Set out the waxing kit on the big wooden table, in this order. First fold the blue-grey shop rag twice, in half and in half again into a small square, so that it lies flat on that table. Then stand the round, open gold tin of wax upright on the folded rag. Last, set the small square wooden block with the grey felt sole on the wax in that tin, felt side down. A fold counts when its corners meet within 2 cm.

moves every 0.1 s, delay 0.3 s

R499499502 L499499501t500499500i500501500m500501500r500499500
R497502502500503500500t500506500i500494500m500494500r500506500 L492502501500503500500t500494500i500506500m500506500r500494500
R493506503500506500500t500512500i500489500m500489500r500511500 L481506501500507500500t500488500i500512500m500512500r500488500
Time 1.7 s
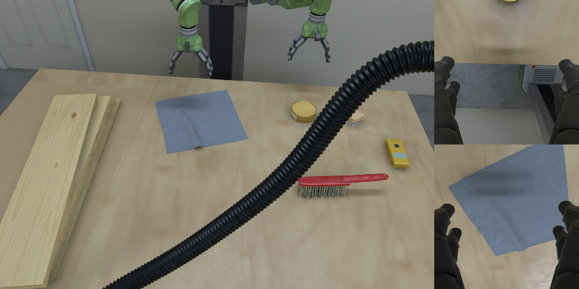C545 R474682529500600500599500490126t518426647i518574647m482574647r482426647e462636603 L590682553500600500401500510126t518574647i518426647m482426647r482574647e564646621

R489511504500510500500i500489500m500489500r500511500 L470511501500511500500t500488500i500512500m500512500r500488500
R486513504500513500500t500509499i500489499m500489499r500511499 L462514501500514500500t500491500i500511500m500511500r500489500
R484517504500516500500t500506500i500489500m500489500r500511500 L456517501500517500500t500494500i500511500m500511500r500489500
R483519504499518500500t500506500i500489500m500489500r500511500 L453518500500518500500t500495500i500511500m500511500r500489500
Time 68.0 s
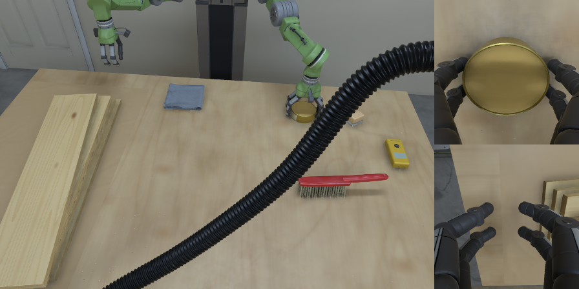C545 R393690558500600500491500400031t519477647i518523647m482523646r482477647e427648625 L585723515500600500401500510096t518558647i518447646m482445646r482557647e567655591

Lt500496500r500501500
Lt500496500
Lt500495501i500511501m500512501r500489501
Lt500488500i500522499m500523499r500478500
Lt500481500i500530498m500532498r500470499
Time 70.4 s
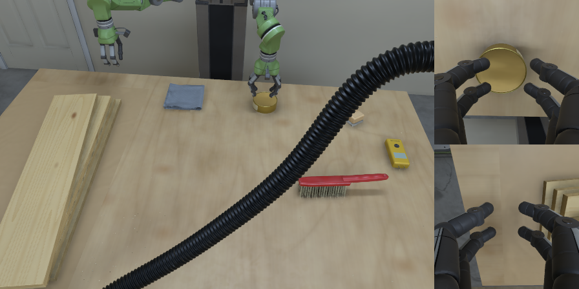C545 R393690558500600500491500400031t519477647i518523647m482523646r482477647e427648625 L539704525500600500401500510043t518534646i518475644m482477644r482527645e545653602

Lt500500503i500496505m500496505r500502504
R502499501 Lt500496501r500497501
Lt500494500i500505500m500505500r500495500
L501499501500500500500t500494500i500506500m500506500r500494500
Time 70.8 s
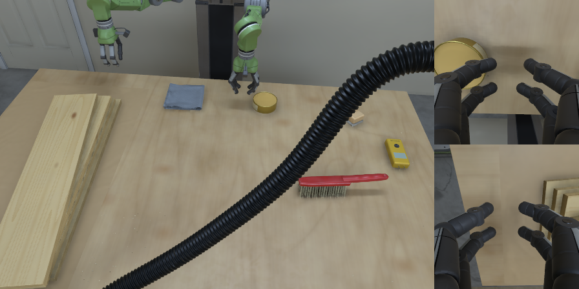C545 R393690558500600500491500400031t519477647i518523647m482523646r482477647e427648625 L525704529500600500401500510034t519528647i518479647m482479646r482523647e539653604

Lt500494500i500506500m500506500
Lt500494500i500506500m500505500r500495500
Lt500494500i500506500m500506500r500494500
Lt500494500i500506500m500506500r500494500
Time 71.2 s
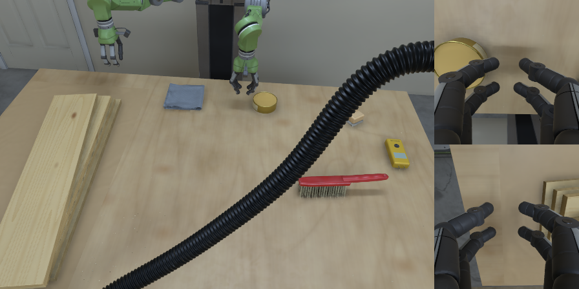C545 R393690558500600500491500400031t519477647i518523647m482523646r482477647e427648625 L526704528500600500401500510020t519520647i518484647m482485647r482516647e539653604

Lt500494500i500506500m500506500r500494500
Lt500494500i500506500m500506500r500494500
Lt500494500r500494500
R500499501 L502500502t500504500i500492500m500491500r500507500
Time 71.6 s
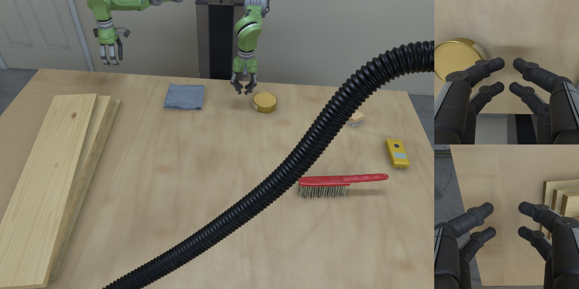C545 R393690558500600500491500400031t519477647i518523647m482523646r482477647e427648625 L525704528500600500401500510007t519513647i518491647m482491647r482510647e539653604

L505500502t500512499i500484499m500485499r500514499
L507501502t500517499i500480499m500480499r500519499
L508501501t500518500i500479500m500480500r500521500
L509501501t500518500i500480500m500480500r500520500
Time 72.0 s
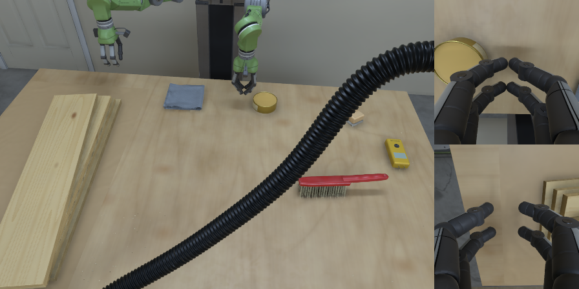C545 R393690558500600500491500400031t519477647i518523647m482523646r482477647e427648625 L526704529500600500401500510010t519514647i518488647m482488647r482512647e539653604

L510501502t500518500i500480500m500480500r500520500
L511502502t500519500i500480500m500480500r500519500
L513502502t500519500i500480500m500481500r500520500
L514502502t500518500i500481500m500481500r500519500
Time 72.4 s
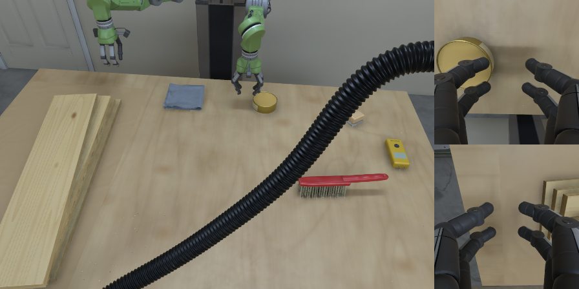C545 R393690558500600500491500400031t519477647i518523647m482523646r482477647e427648625 L530705529500600500401500510056t519536647i518465647m482464647r482536647e541654605

L514502503t500517500i500481500m500481500r500519500
L514503503t500512500
L514503502t500508499m500492499r500508499
L514502502t500503499
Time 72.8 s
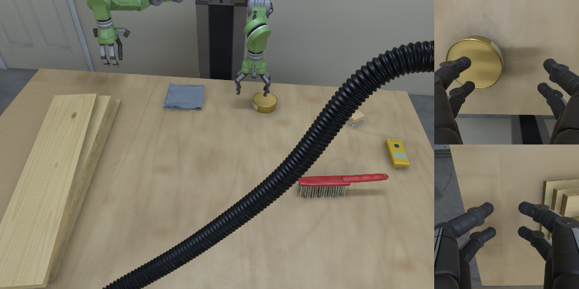C545 R393690558500600500491500400031t519477647i518523647m482523646r482477647e427648625 L535706529500600500401500510102t519559647i518441647m482441647r482559647e543655606

L514502502t500501500
L512502502
L511501502
L510501502
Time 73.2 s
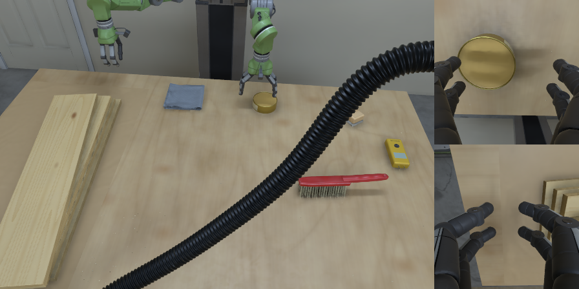C545 R393690558500600500491500400031t519477647i518523647m482523646r482477647e427648625 L542708530500600500401500510117t519567646i518434647m482434646r482566646e546656606

L510501502
L508502502
L507501501
L507501501
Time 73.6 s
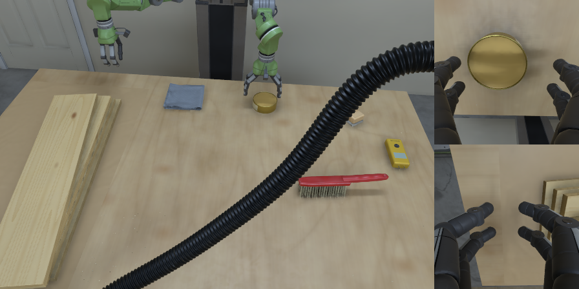C545 R393690558500600500491500400031t519477647i518523647m482523646r482477647e427648625 L545708530500600500401500510117t519567647i518434647m482433646r482567646e548656607

L506500501
L504500502
hold
hold
